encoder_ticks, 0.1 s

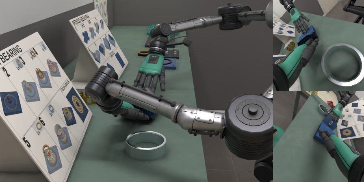R joints 89 34 -89 89 105 -58 -43, 499 -12 29, 0 -5 -100, -1 100 -5, 30, tips 56 104 74, 27 143 97, 3 154 102, -18 145 97, -40 123 85. L joints 41 54 -27 87 97 -87 -71, 486 293 2, -1 -3 -100, -7 100 -3, 32, tips 56 -104 75, 27 -147 92, 4 -154 102, -18 -149 93, -40 -122 85. Torso joints 230. Base. Camera 161 1061 426, 34 -88 -32, -93 -36 -1
3064,2436,1031,3064,3246,1383,1564,30,56,104,74,27,143,97,3,154,102,-18,145,97,-40,123,85,2514,2667,1744,3035,3150,1058,1240,32,56,-104,75,27,-147,92,4,-154,102,-18,-149,93,-40,-122,85,230,0,0,2048

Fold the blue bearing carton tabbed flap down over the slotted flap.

3072,2420,1019,3052,3237,1366,1572,27,56,104,74,27,143,97,5,152,104,-18,145,97,-40,123,86,2518,2661,1745,3041,3156,1058,1245,37,56,-104,75,27,-145,96,4,-167,80,-18,-149,92,-40,-123,85,229,0,0,2048
